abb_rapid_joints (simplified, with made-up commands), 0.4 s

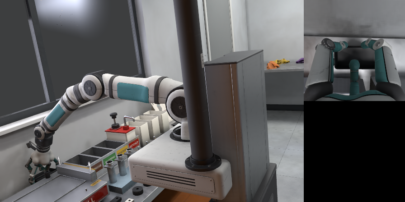R joints -5 72 51 -2 32 149, 869 65 52, 41 1 -91, -72 -61 -33, 77, tips 0 -40 147, 39 -12 146, 47 62 147, 13 -17 94, -61 -20 148. Torso joints 699. Base. Camera -349 775 616, 57 -80 -21, -82 -55 -14
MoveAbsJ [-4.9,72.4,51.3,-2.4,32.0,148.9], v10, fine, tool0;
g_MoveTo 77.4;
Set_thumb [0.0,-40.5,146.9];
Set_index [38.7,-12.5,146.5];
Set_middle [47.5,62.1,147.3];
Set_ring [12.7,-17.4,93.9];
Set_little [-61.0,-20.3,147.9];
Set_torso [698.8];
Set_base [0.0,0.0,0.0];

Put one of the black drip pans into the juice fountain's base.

MoveAbsJ [-7.2,56.5,68.1,-4.8,31.3,133.6], v300, fine, tool0;
g_MoveTo 61.9;
Set_thumb [0.0,-40.3,146.9];
Set_index [39.3,-12.7,146.8];
Set_middle [37.5,52.8,149.4];
Set_ring [12.7,-17.5,94.0];
Set_little [-49.4,-13.3,147.6];
Set_base [-0.1,0.1,0.0];
